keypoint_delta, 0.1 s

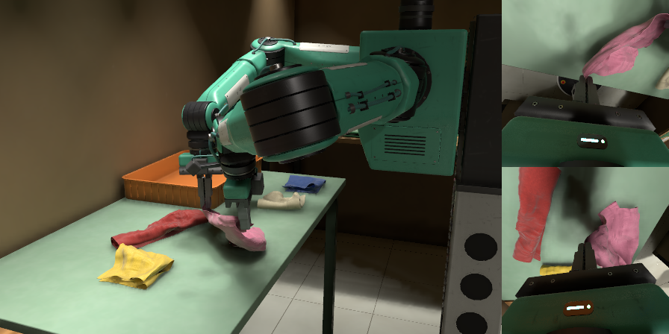R -112 385 1122, 3 100 -9, 99 -4 -11, 2. L -15 377 968, 8 97 24, 16 -25 96, 2. Base. Camera 489, 0 26 97, 100 1 0

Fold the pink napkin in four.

R507483511490500501499500499 L496484501503499504495501497 B500500500
